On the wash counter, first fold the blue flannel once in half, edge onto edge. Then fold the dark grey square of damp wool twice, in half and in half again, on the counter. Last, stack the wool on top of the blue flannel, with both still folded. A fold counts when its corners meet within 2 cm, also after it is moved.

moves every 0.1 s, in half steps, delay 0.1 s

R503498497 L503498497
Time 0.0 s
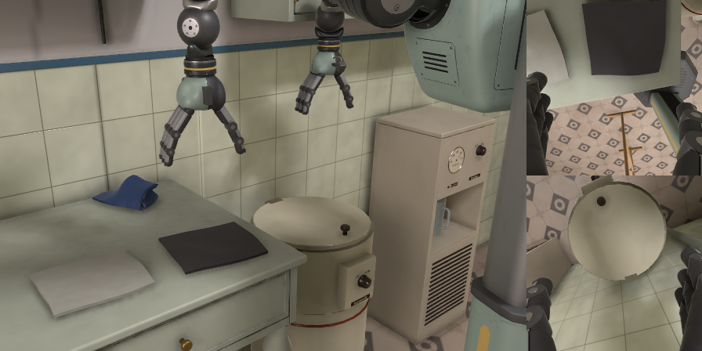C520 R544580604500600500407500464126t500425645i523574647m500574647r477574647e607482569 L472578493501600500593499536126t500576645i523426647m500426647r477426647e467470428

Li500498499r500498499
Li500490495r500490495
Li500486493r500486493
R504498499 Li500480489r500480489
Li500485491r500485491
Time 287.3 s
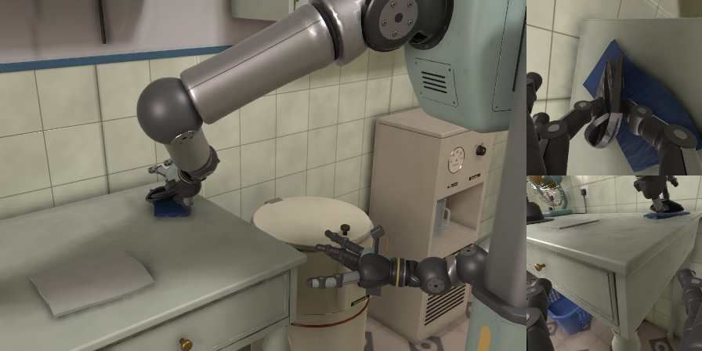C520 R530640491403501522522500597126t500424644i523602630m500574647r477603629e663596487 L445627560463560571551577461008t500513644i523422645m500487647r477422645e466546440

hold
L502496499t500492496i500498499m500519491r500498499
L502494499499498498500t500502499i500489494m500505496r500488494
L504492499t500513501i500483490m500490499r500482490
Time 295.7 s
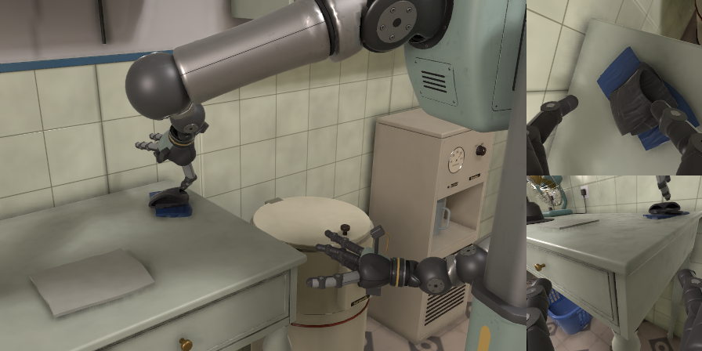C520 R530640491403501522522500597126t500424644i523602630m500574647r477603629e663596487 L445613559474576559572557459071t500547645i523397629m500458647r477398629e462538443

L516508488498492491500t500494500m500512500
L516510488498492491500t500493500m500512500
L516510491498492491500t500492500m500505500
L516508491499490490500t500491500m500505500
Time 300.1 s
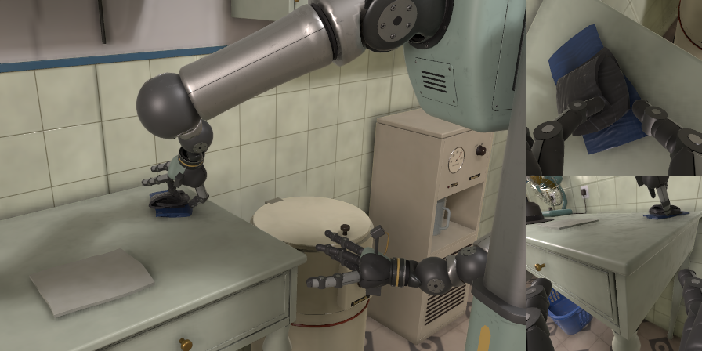C520 R530640491403501522522500597126t500424644i523602630m500574647r477603629e663596487 L451628555478583551587540472028t500528645i523397629m500483647r477402633e464545445

hold
hold
hold
Lm500497499
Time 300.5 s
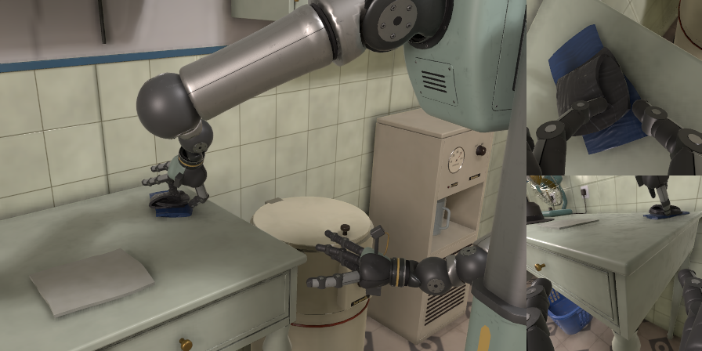C520 R530640491403501522522500597126t500424644i523602630m500574647r477603629e663596487 L451628555478583551587540472025t500528645i523397629m500485647r477402633e464545445

hold
Lm500497499
Lm500495500
Lm500495500
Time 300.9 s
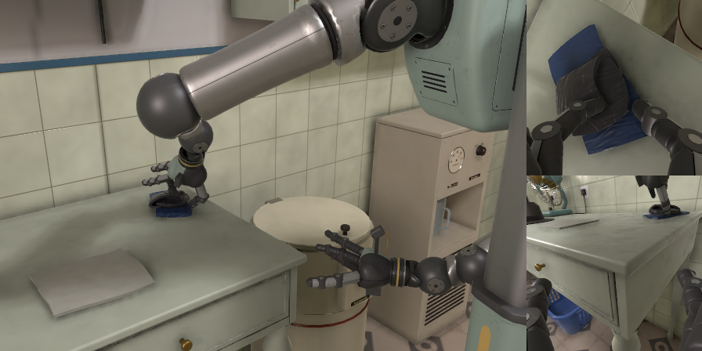C520 R530640491403501522522500597126t500424644i523602630m500574647r477603629e663596487 L451628555478583551587540472029t500528645i523397629m500482646r477402633e464545445

Lm500494501
Lm500494501
Lm500494501
Lm500494500
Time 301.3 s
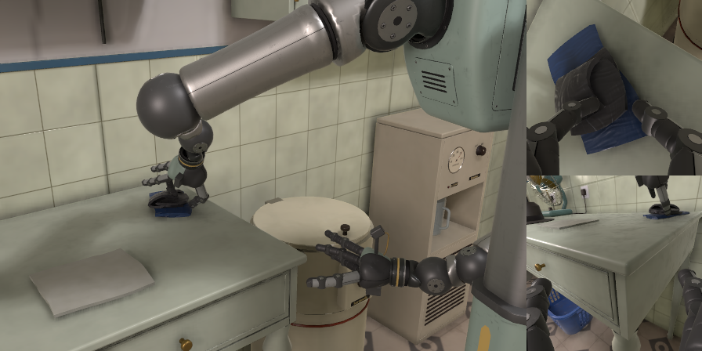C520 R530640491403501522522500597126t500424644i523602630m500574647r477603629e663596487 L451628555478583551587540472035t500528645i523397629m500475647r477402633e464545445

Lm500495500
Lm500495500
hold
hold
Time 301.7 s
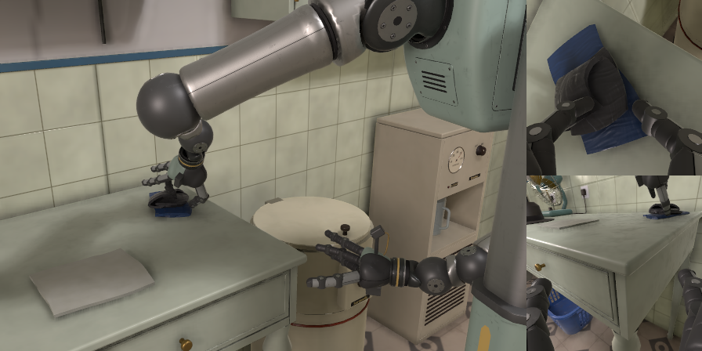C520 R530640491403501522522500597126t500424644i523602630m500574647r477603629e663596487 L451628555478583551587540472040t500528645i523397629m500470647r477402633e464545445

hold
L503494500504500510500e497494497
L504494499504498520500
L506494498504498526500
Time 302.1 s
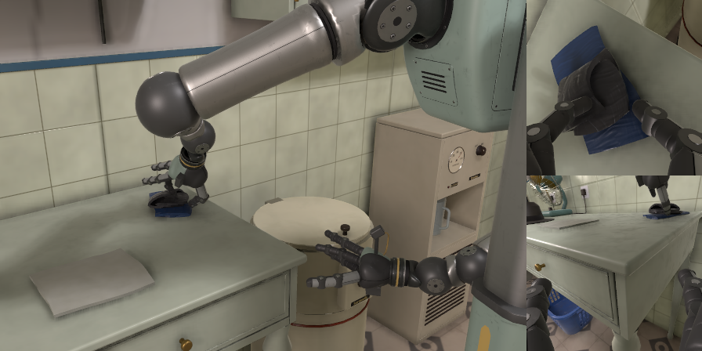C520 R530640491403501522522500597126t500424644i523602630m500574647r477603629e663596487 L451627555472580553584547473041t500528645i523397629m500469647r477402633e464545444

L509494498505498527500
L513490497506496529500
L516486497504492526500
L520482501503490519500
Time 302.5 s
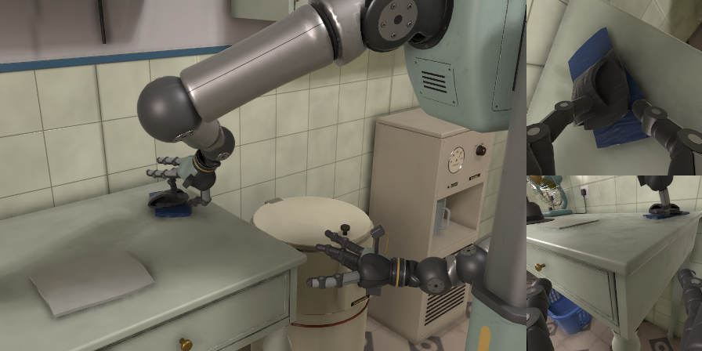C520 R530640491403501522522500597126t500424644i523602630m500574647r477603629e663596487 L452625555455571554574564478041t500528645i523397629m500469647r477402633e465547443

L518478508502490509500
L510478521501490502500
L500480534499488498500
L490486538499486496500
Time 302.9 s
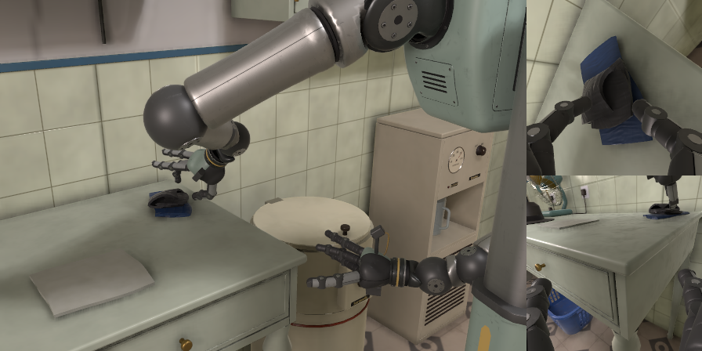C520 R530640491403501522522500597126t500424644i523602630m500574647r477603629e663596487 L454621559448569550573566484041t500528645i523397629m500469647r477402633e467552447

L482492534499486496500
L479496521
L481498509
L487496500
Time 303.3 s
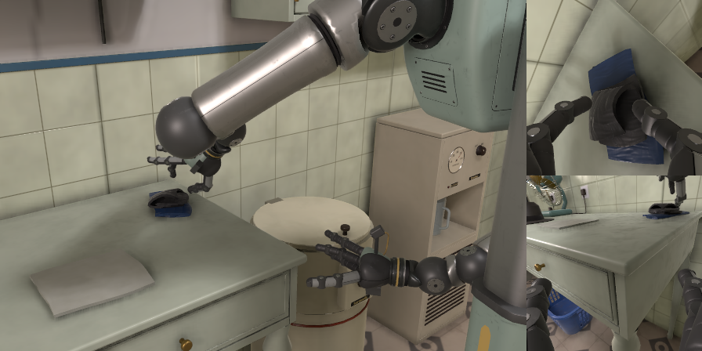C520 R530640492403501522522500597126t500424644i523602630m500574647r477603629e663596487 L450621565447571546576564488041t500528645i523397629m500469647r477402633e469556452

L497496500
hold
hold
hold
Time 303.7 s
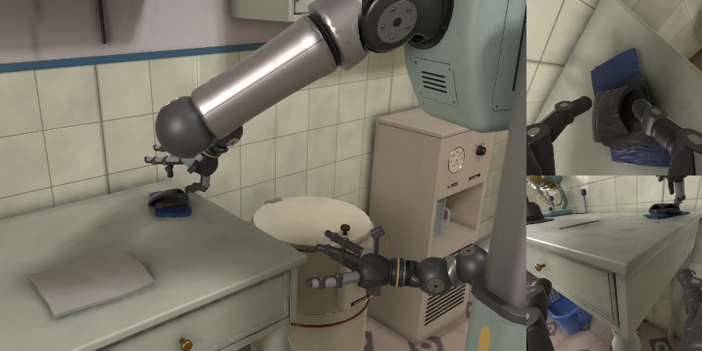C520 R530640491403501522522500597126t500424644i523602630m500574647r477603629e663596487 L449621565447571547575565488041t500528645i523397629m500469647r477402633e469556452

hold
L496502495
L490508495
L486508493e496492501
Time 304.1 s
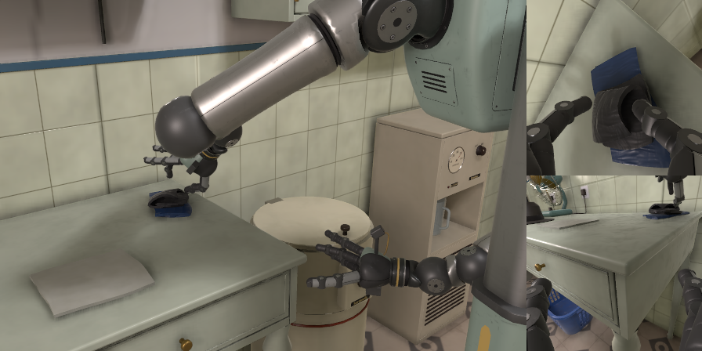C520 R530640491403501522522500597126t500424644i523602630m500574647r477603629e663596487 L447622564447571546575565488041t500528645i523397629m500469647r477402633e469556452

L485506495
L482502494
L483502493
L483500493
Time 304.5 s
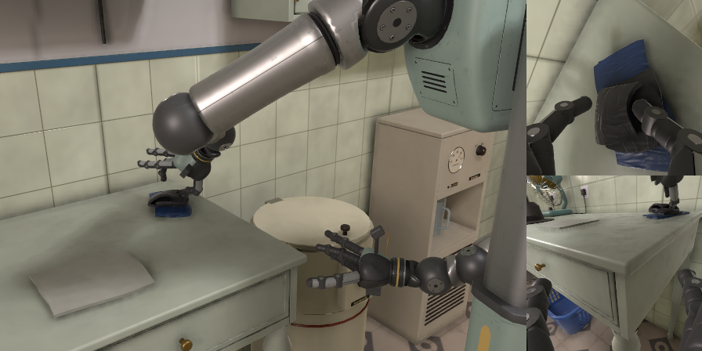C520 R530640491403501522522500597126t500424644i523602630m500574647r477603629e663596487 L444623564447571547575565488041t500528645i523397629m500469647r477402633e468554452

L484498490
L488494489
L492494488
L500492487
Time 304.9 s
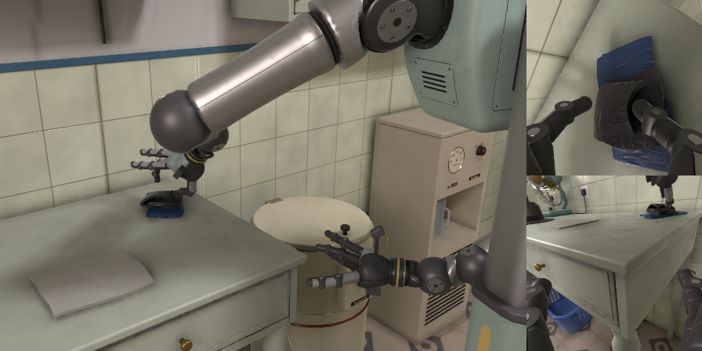C520 R530640491403501522522500597126t500424644i523602630m500574647r477603629e663596487 L440623561447571547575565488041t500528645i523397629m500469647r477402633e468553450

L505490488
L508488488
L511488491
L510490494
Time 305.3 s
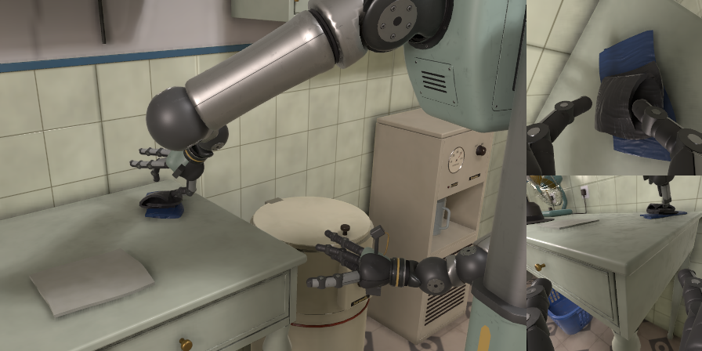C520 R530640491403501522522500597126t500424644i523602630m500574647r477603629e663596487 L441621559447571547575565488041t500528645i523397629m500469647r477402633e467551448

L509492495
L507494496
hold
hold
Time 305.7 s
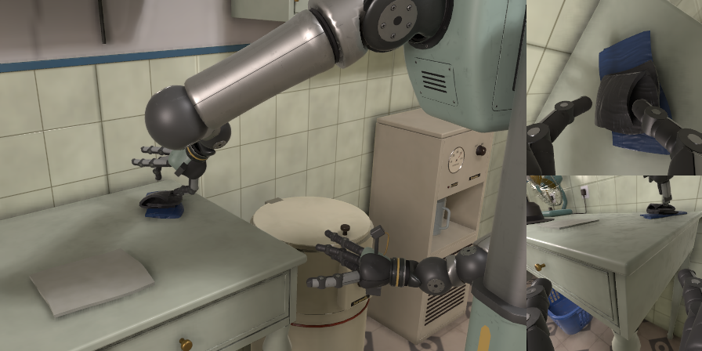C520 R530640491403501522522500597126t500424644i523602630m500574647r477603629e663596487 L442620558447571547575565488041t500528645i523397629m500469647r477402633e467551447

hold
R498490501504500507500
R494480505507500515500
R492478507510500515500 L502498499
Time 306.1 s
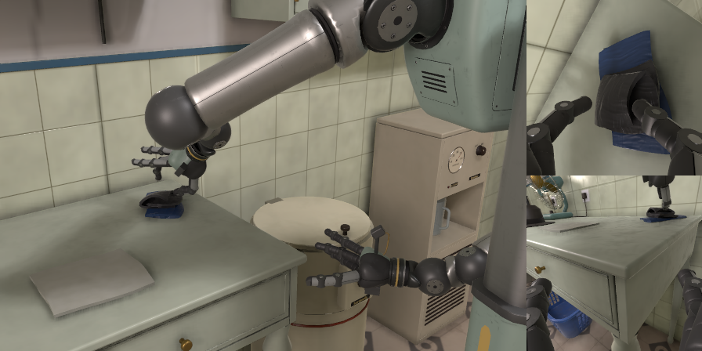C520 R529639492403497522522499597126t500424644i523602630m500574647r477603629e662596487 L442620558447571547575565488041t500528645i523397629m500469647r477402633e467551447

R493482504510500515500
R497486500
hold
hold
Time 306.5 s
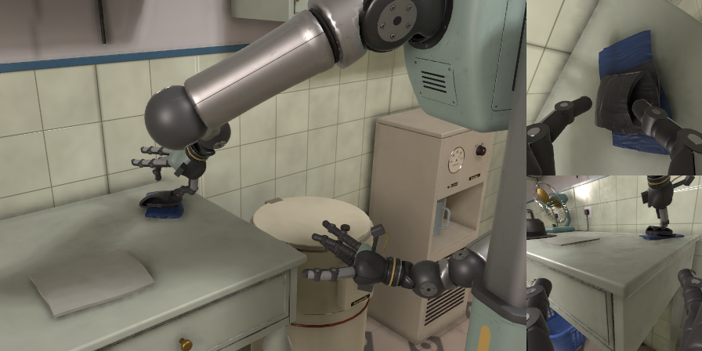C520 R528636493403488522523496597126t500424644i523602630m500574647r477603629e659596488 L442620558447571547575564488041t500528645i523397629m500469647r477402633e467551447

hold
L506492500498486489500
L508488501500474479500
L510490499502470477500e516530531
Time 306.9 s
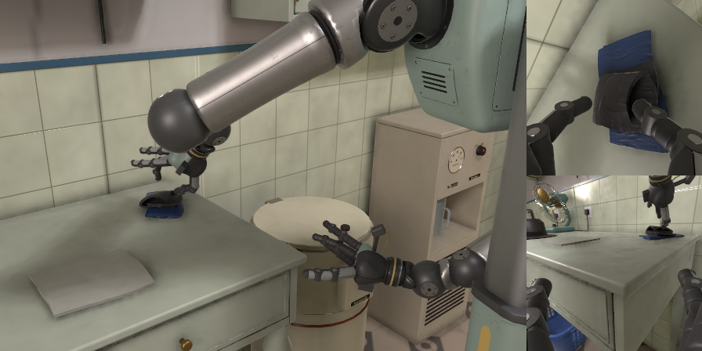C520 R528636492403488522523496597126t500424644i523602630m500574647r477603629e659596488 L442620558448574543580560493041t500528645i523397629m500469647r477402633e467552448

L508496493503468479500
L506496489506468479500
L505498485506468479500e529542518
L505496485506470479500e542556521
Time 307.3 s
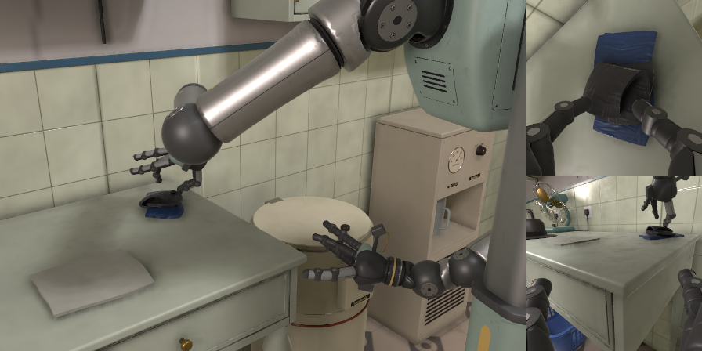C520 R528636493403488522523496597126t500424644i523602630m500574647r477603629e659596488 L443619557452581534588546515041t500528645i523397629m500469647r477402633e471559454

L508498485506468479500e555566527
L507500483504468480500e561566534
L507500486504468480500e568562545
L504498489504468480500e571556558
